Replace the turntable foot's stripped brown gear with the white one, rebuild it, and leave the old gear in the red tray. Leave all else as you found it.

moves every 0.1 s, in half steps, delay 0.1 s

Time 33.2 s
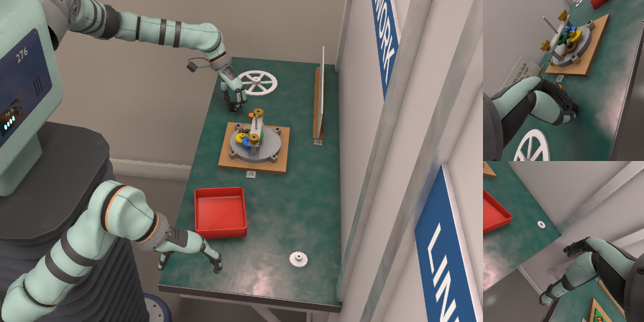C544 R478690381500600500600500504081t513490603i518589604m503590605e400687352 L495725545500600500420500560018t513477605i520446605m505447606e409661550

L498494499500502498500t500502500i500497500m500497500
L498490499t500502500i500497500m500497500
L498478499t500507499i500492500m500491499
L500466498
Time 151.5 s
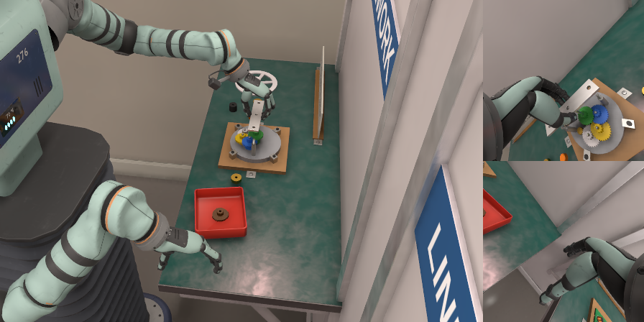C544 R478690381500600500600500504081t513490603i518589604m503590605e400687353 L511701502499600498401500514023t513479604i520444605m505444605e424668541

L498522499
L498516499
L498510499
hold
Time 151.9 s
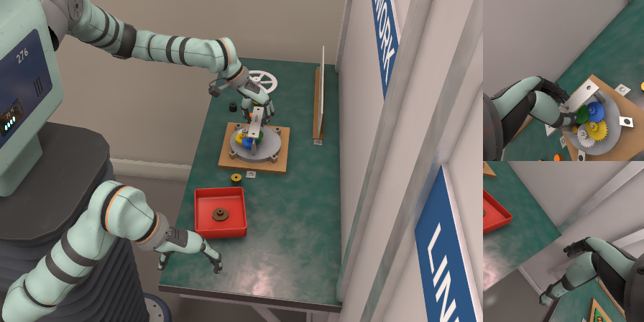C544 R478690381500600500600500504081t513490603i518589604m503590605e400687353 L511706502499600498401500514023t513479604i520444605m505444605e423670540

hold
hold
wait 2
L498500499502498500500
L498502499504498499500
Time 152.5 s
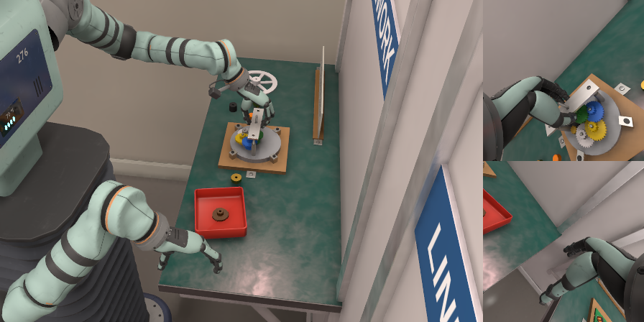C544 R478690381500600500600500504081t513490603i518589604m503590605e400687353 L511707502499600498401500514023t513479604i520444605m505444605e423670540

L498504499
L498506499
L498504499
hold
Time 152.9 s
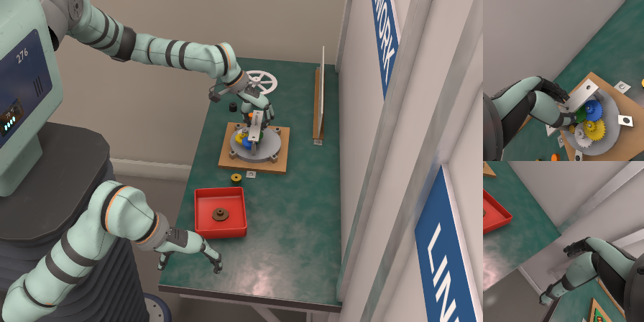C544 R478690381500600500600500504081t513490603i518589604m503590605e400687353 L511709502500600499401500513023t513479604i520444605m505444605e422671539

hold
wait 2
L498494499500494500500
L498492499500490500500
L498494500500498500500
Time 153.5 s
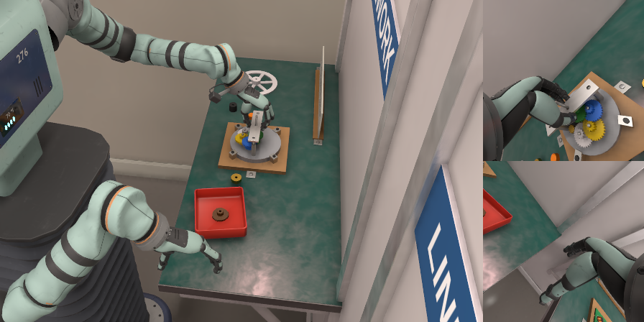C544 R478690381500600500600500504081t513490603i518589604m503590605e400687353 L511709502500600499401500511023t513479604i520444605m505444605e422671538

L499496502502508500500
L498496500502514500500
L497496497500512500500
L497496495500502500500
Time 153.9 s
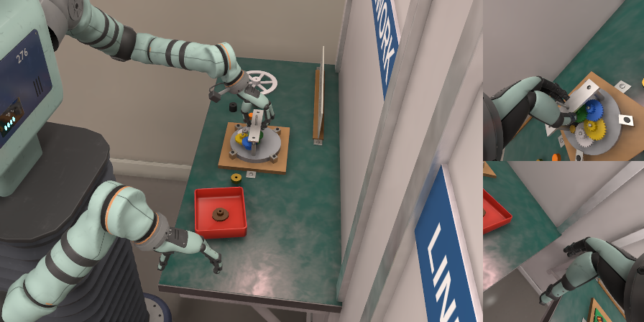C544 R478690381500600500600500504081t513490603i518589604m503590605e400687353 L511708502500600500401500516023t513479604i520444605m505444605e423670540

L497496497500492500500
L498498499
Lt499490498m500505499
L498498500
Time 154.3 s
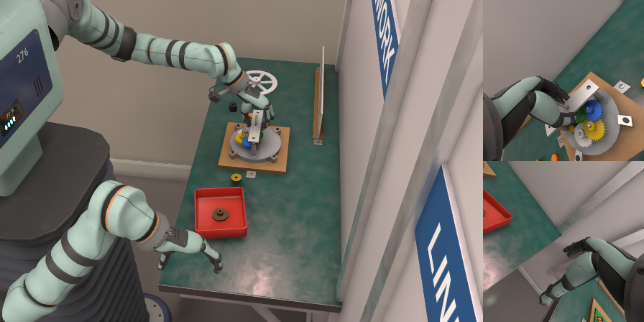C544 R478690381500600500600500504081t513490603i518589604m503590605e400687353 L511708502499600500401499514023t513479604i520444605m505444605e423671539

hold
hold
L498496499
hold
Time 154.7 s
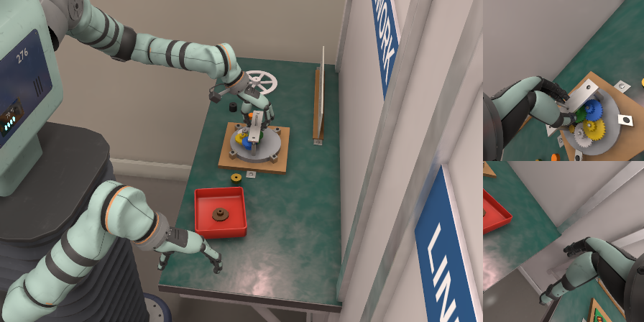C544 R478690381500600500600500504081t513490603i518589604m503590605e400687353 L511709502499600500401499514023t513479604i520444605m506444605e422671539

hold
L498504499
L498512499
L498512499
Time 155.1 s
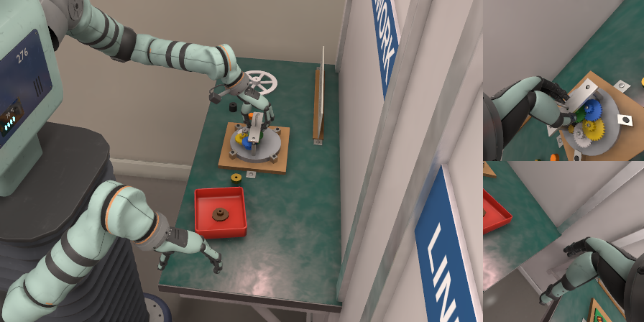C544 R478690381500600500600500504081t513490603i518589604m503590605e400687353 L511710502499600500401499514023t512479604i520444605m506444605e422671539

L498506499
hold
L498498499
hold
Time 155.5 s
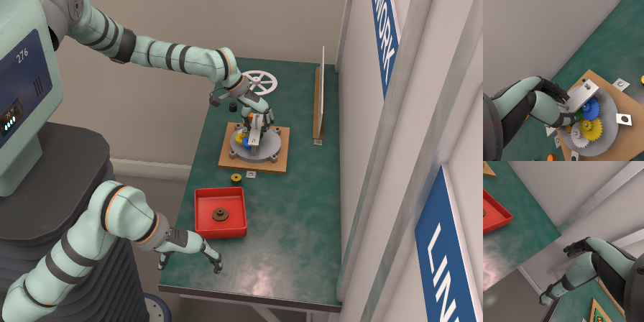C544 R478690381500600500600500504081t513490603i518589604m503590605e400687353 L511712502499600500401499514023t512479604i520444605m506444605e422672538

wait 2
Lt500495499i499503499m500502499
L498496499500498500500t500499500i500501500m500501500
Lt500501500i500499500m500499500
Lt500502500i500498500m500498500
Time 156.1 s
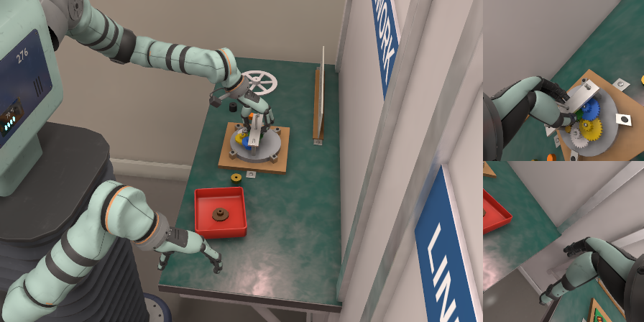C544 R478690381500600500600500504081t513490603i518589604m503590605e400687353 L511712502499600500401499513024t512480605i520443605m506443606e422672538

L498494499500502500500t500502500i500497500m500497500
L498492500t500503500i500497500m500497500
L498482500t500507500i500492500m500491500
L498472500
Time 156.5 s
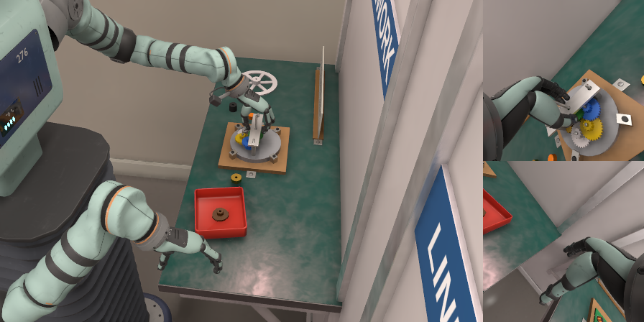C544 R478690381500600500600500504081t513490603i518589604m503590605e400687353 L511711502499600500401499514030t512483605i520440605m506440606e422672538

L498468507500498500500i500494500
L498466515500494500500
L500468531500488500500
L500472549500484500500
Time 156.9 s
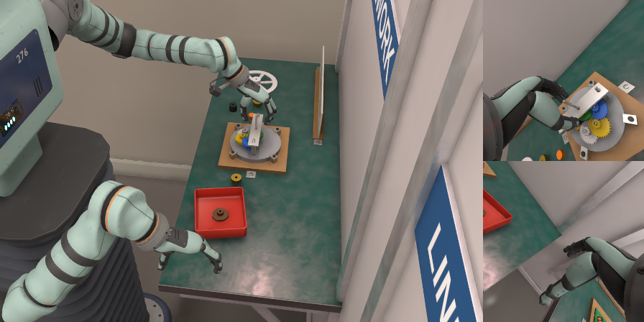C544 R478690381500600500600500504081t513490603i518589604m503590605e400687353 L511704505499600499401499510043t512488605i520433605m506433606e423669540

L501484570500478500500
L501496586501472498500
L501514593501470498500e478502503
L503530594502468500500
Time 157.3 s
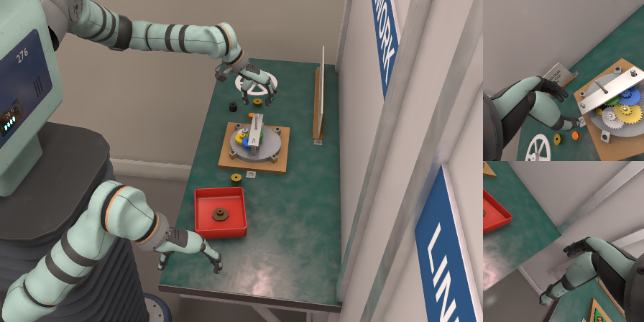C544 R478690381500600500600500504081t513490603i518589604m503590605e400687353 L512703522500600499400500492043t512488605i520433605m506433606e420666544

L503540592502468500500
L502544588502472500500
L500544574502476500500
L500540558502480500500
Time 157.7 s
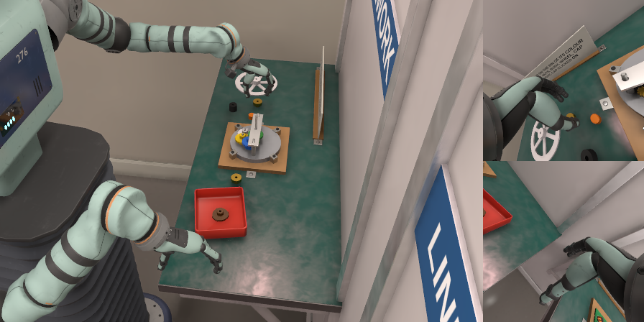C544 R478690381500600500600500503081t513490603i518589604m503590605e400687352 L513713542500600499405499470043t512488605i520433605m506433606e417668544

L499528537502486500500
L499514521502492500500
L498504509
hold
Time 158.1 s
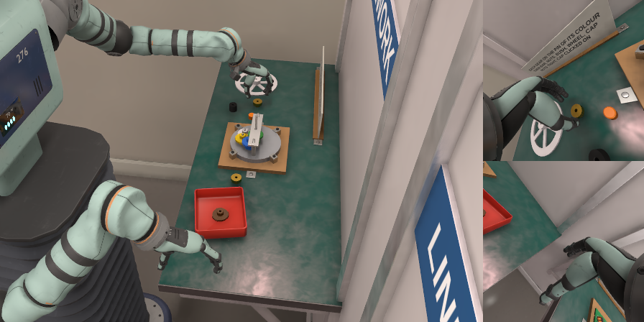C544 R478690381500600500600500504081t513490603i518589604m503590605e400687352 L513718550500600500408500461043t512488605i520433605m506433606e418669542

hold
hold
hold
L499512496t500494500i500505500m500506500
L499528496
